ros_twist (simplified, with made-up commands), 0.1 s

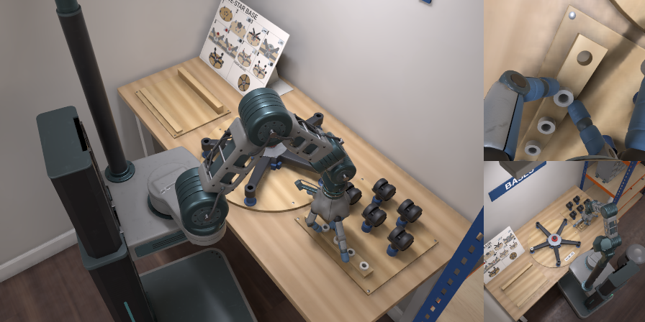R 441 -214 33, 0 0 -100, 99 -13 0, 22, tips 0 -21 158, 124 0 138, 0 19 158, -124 0 138. Base. Camera -83 -820 1130, 27 63 -73, 91 -41 -1

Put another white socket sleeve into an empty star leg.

twist: {linear: {x: 0.000, y: 0.000, z: 0.000}, angular: {x: 0.00, y: 0.00, z: 0.00}}
gripper: {position: 0.007}
thumb: {thumb_x: 0.000, thumb_y: 0.016, thumb_z: -0.010}
index: {index_x: -0.031, index_y: 0.000, index_z: 0.026}
middle: {middle_x: 0.000, middle_y: -0.030, middle_z: -0.018}
ring: {ring_x: 0.030, ring_y: 0.000, ring_z: 0.024}
cmd_vel: {linear: {x: 0.000, y: 0.000}, angular: {z: 0.00}}
